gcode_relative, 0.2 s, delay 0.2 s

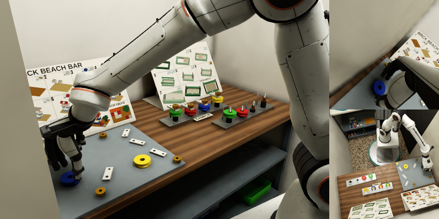R 506 451 877, 0 1 -100, 91 41 1, 64, tips 21 24 177, 34 109 178, 9 109 178, -14 57 94, -30 55 84. Base. Camera -155 471 1330, 81 -41 -41, -45 -89 -1

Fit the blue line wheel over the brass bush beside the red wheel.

G91 G1 X0.4 Y0.0 Z-0.9 A0.0 B0.0 C0.0 S63.9
